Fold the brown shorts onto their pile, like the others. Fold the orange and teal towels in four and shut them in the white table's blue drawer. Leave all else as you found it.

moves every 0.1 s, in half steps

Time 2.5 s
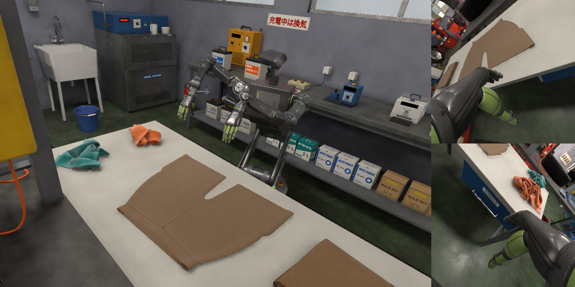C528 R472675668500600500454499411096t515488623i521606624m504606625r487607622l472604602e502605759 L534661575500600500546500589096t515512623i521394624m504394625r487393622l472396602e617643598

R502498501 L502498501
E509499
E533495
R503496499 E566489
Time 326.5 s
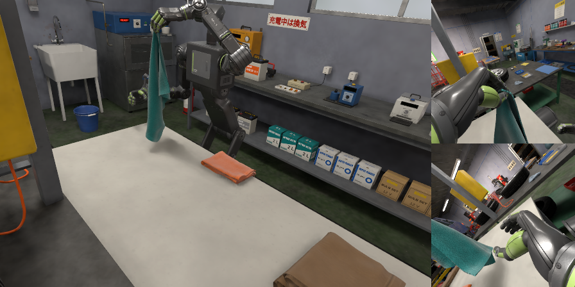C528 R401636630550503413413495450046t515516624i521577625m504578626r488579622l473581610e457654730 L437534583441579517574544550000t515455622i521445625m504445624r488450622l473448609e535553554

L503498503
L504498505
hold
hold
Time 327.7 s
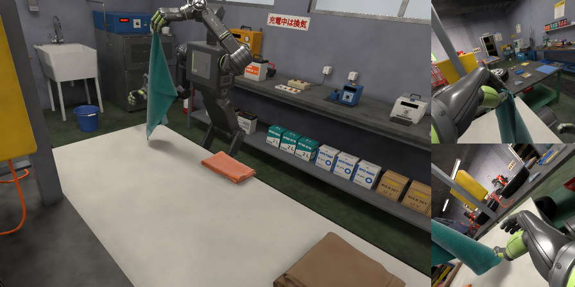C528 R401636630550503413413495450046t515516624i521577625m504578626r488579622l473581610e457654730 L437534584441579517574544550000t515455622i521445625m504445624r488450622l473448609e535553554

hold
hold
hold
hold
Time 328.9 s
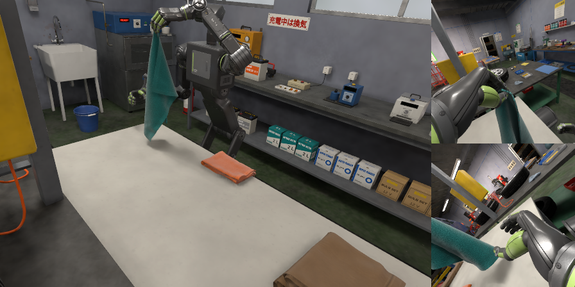C528 R401636630550503413413495450046t515516624i521577625m504578626r488579622l473581610e457654730 L437534584441579517574544550000t515455622i521445625m504445624r488450622l473448609e535553554

hold
hold
hold
hold
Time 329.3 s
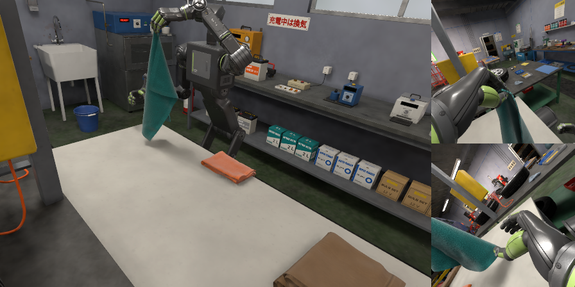C528 R401636630550503413413495450046t515516624i521577625m504578626r488579622l473581610e457654730 L437534584441579517574544550000t515455622i521445625m504445624r488450622l473448609e535553554

hold
hold
hold
hold
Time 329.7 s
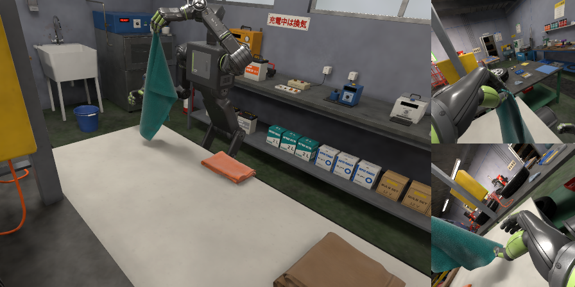C528 R401636630550503413413495450046t515516624i521577625m504578626r488579622l473581610e457654730 L437534584441579517574544550000t515455622i521445625m504445624r488450622l473448609e535553554

hold
hold
hold
hold
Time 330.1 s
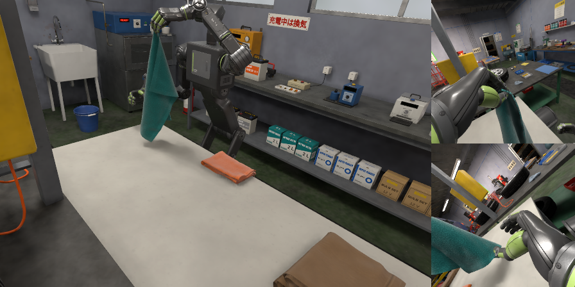C528 R401636630550503413413495450046t515516624i521577625m504578626r488579622l473581610e457654730 L437534584441579517574544550000t515455622i521445625m504445624r488450622l473448609e535553554

hold
hold
hold
hold
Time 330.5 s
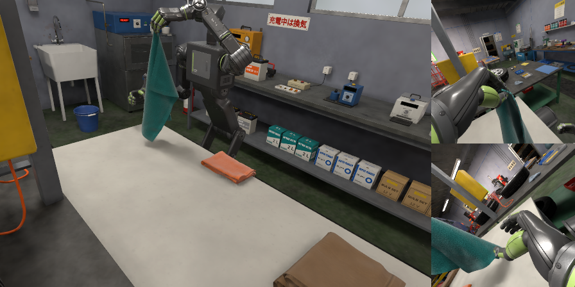C528 R401636630550503413413495450046t515516624i521577625m504578626r488579622l473581610e457654730 L437534584441579517574544550000t515455622i521445625m504445624r488450622l473448609e535553554

hold
hold
hold
hold
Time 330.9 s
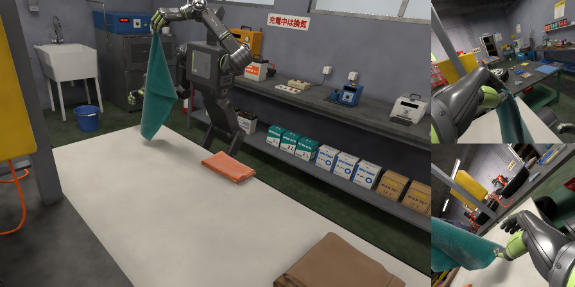C528 R401636630550503413413495450046t515516624i521577625m504578626r488579622l473581610e457654730 L437534584441579517574544550000t515455622i521445625m504445624r488450622l473448609e535553554

hold
hold
hold
hold
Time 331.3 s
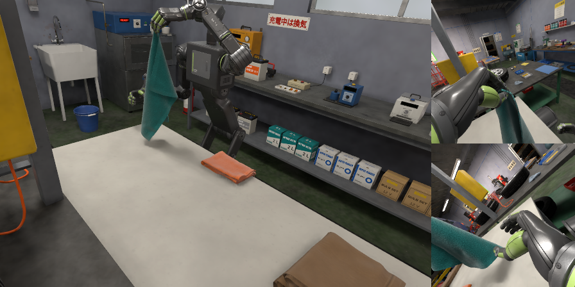C528 R401636630550503413413495450046t515516624i521577625m504578626r488579622l473581610e457654730 L437534584441579517574544550000t515455622i521445625m504445624r488450622l473448609e535553554

hold
hold
hold
hold
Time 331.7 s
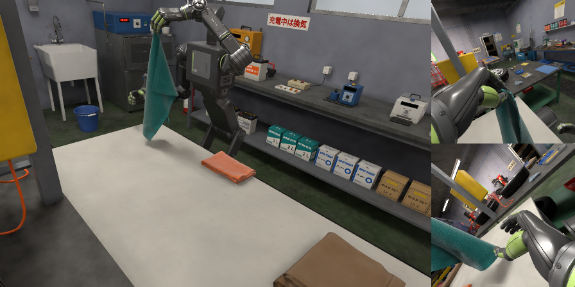C528 R401636630550503413413495450046t515516624i521577625m504578626r488579622l473581610e457654730 L437534584441579517574544550000t515455622i521445625m504445624r488450622l473448609e535553554

hold
hold
hold
hold
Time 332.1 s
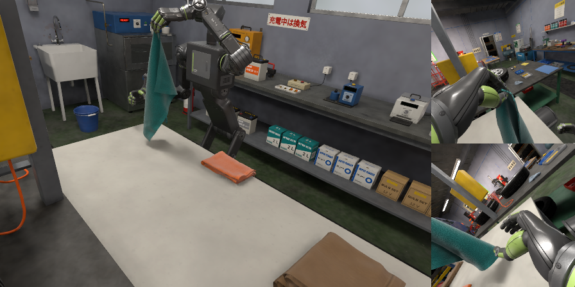C528 R401636630550503413413495450046t515516624i521577625m504578626r488579622l473581610e457654730 L437534584441579517574544550000t515455622i521445625m504445624r488450622l473448609e535553554

hold
hold
hold
hold
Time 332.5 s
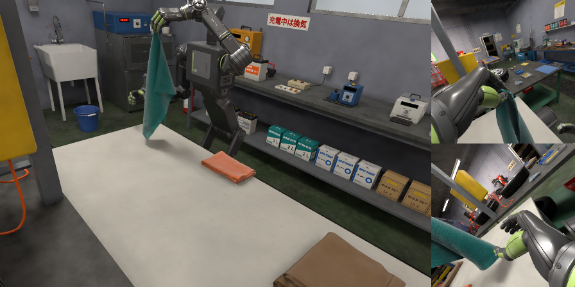C528 R401636630550503413413495450046t515516624i521577625m504578626r488579622l473581610e457654730 L437534584441579517574544550000t515455622i521445625m504445624r488450622l473448609e535553554

hold
hold
hold
hold
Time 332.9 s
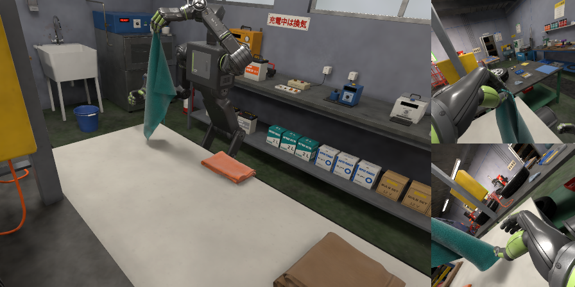C528 R401636630550503413413495450046t515516624i521577625m504578626r488579622l473581610e457654730 L437534584441579517574544550000t515455622i521445625m504445624r488450622l473448609e535553554

hold
hold
hold
hold
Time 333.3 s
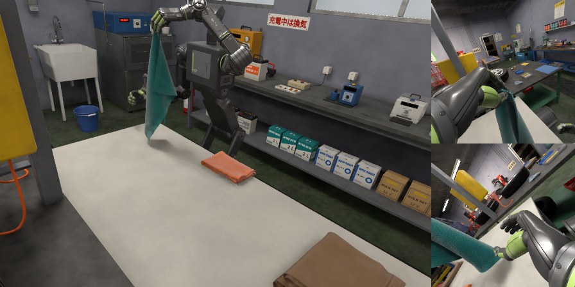C528 R401636630550503413413495450046t515516624i521577625m504578626r488579622l473581610e457654730 L437534584441579517574544550000t515455622i521445625m504445624r488450622l473448609e535553554

hold
hold
hold
hold
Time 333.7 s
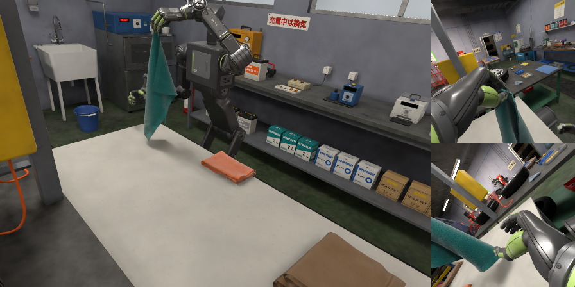C528 R401636630550503413413495450046t515516624i521577625m504578626r488579622l473581610e457654730 L437534584441579517574544550000t515455622i521445625m504445624r488450622l473448609e535553554

hold
hold
hold
hold
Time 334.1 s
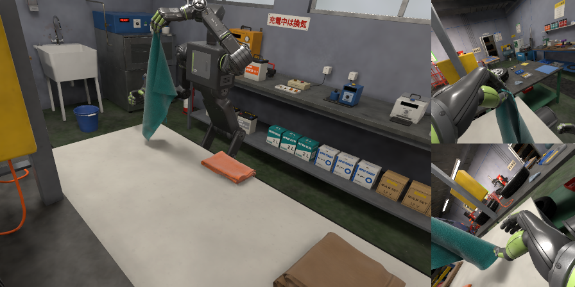C528 R401636630550503413413495450046t515516624i521577625m504578626r488579622l473581610e457654730 L437534584441579517574544550000t515455622i521445625m504445624r488450622l473448609e535553554

hold
hold
hold
hold
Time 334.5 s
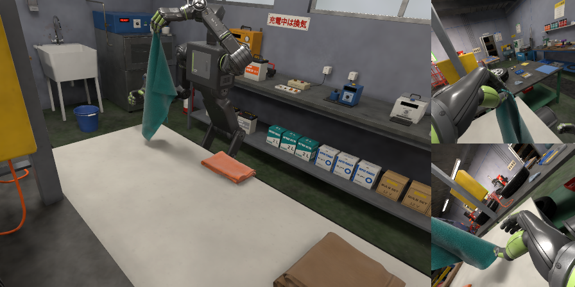C528 R401636630550503413413495450046t515516624i521577625m504578626r488579622l473581610e457654730 L437534584441579517574544550000t515455622i521445625m504445624r488450622l473448609e535553554

hold
hold
hold
hold
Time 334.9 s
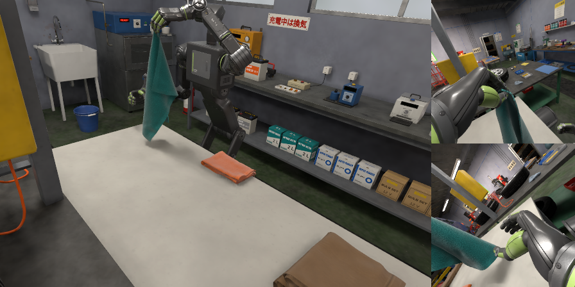C528 R401636630550503413413495450046t515516624i521577625m504578626r488579622l473581610e457654730 L437534584441579517574544550000t515455622i521445625m504445624r488450622l473448609e535553554

hold
hold
hold
hold
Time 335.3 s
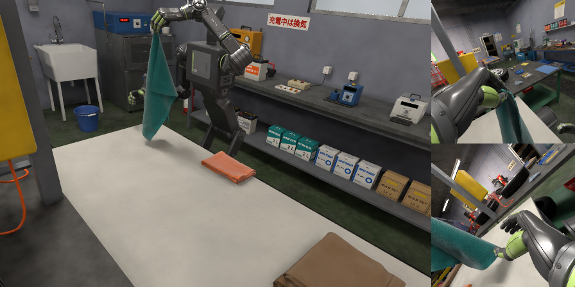C528 R401636630550503413413495450046t515516624i521577625m504578626r488579622l473581610e457654730 L437534584441579517574544550000t515455622i521445625m504445624r488450622l473448609e535553554

hold
hold
hold
hold
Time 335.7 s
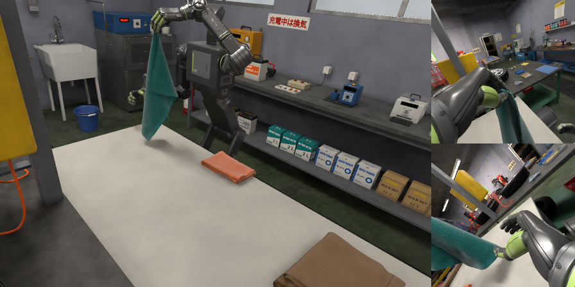C528 R401636630550503413413495450046t515516624i521577625m504578626r488579622l473581610e457654730 L437534584441579517574544550000t515455622i521445625m504445624r488450622l473448609e535553554

hold
hold
L503498503496500495500
L501498502492500491500
L500498503487500487500
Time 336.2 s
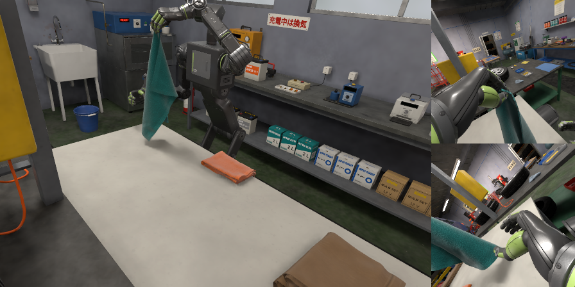C528 R401636630550503413413495450046t515516624i521577625m504578626r488579622l473581610e457654730 L437534583444582514576543549000t515455622i521445625m504445624r488450622l473448609e534552554

L498498504483500483500
L499496506482500481500
L499498506481500479500
L498500504480500478500
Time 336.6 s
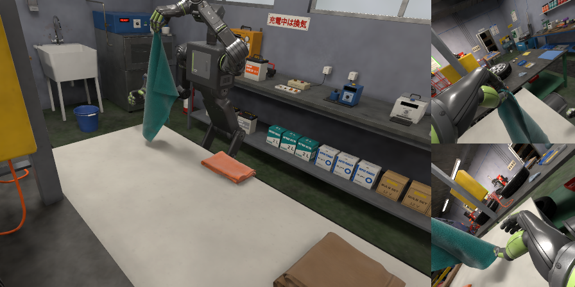C528 R401636630550503413413495450046t515516624i521577625m504578626r488579622l473581610e457654730 L437535583456590503582538544000t515455622i521445625m504445624r488450622l473448609e530546557

L497498503478498479500
L497500503478498479500
L500500503481500479500
L500498503481500479500
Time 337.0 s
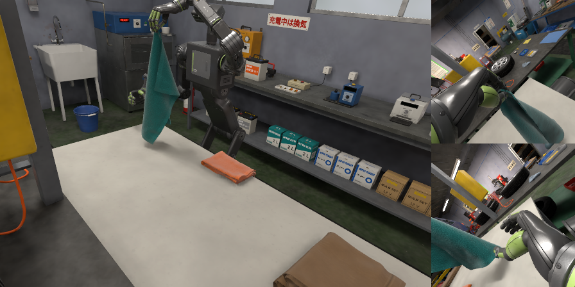C528 R401636630550503413413495450046t515516624i521577625m504578626r488579622l473581610e457654730 L437535583472595488587531539000t515454622i521445625m504445624r488450622l473448609e524540561

L500498503478500479500
L498498504478500479500
L498498504480500478500e482470525
L497500503481498479500
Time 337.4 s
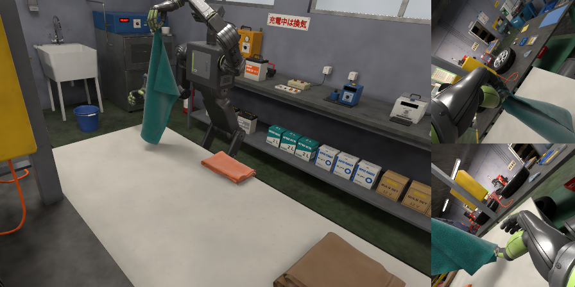C528 R401636630550503413413495450046t515516624i521577625m504578626r488579622l473581610e457654730 L437535583487596473591522534000t515454622i521445625m504445624r488450622l473448609e519533566

L500498503479498481500
L500498503478500482500
L500498503476502483500
L500500503475502484500
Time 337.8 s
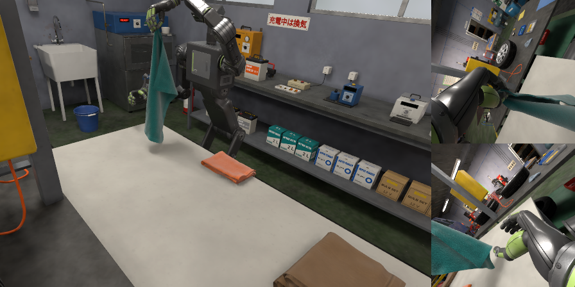C528 R401636630550503413413495450046t515516624i521577625m504578626r488579622l473581610e457654730 L436536582501590457594514532000t515454622i521445625m504445624r488450622l473448609e515529571

L500500500475500484500
L500502500476500483500e494476525
L500500503475502484500e501468530
L501498502475502484500
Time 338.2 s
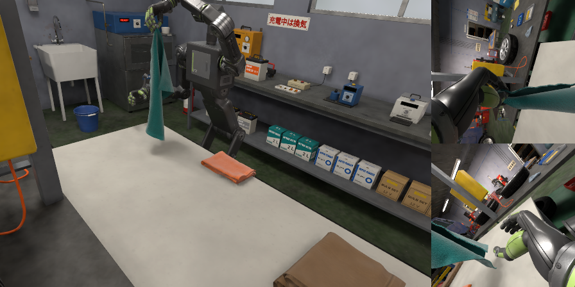C528 R401636630550503413413495450046t515516624i521577625m504578626r488579622l473581610e457654730 L436536582511580441595508529000t515454622i521445625m504445624r488450622l473448609e514524576

L501500502476500483500
L500502500477500485500e494480525
L500502500475502484500e503474529
L502500499475502484500
